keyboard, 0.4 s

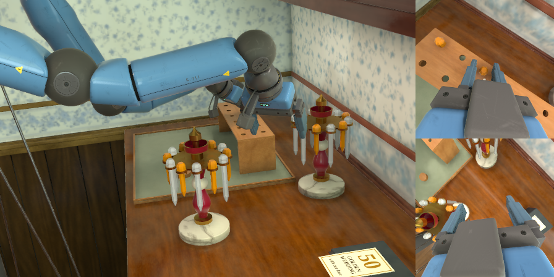R 118 361 963, 22 84 49, 91 0 -41, 94. L 98 501 1543, 62 67 41, 55 -1 -83, 36. Base. Camera 637, -3 36 93, 100 8 0

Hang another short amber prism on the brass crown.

L> x29
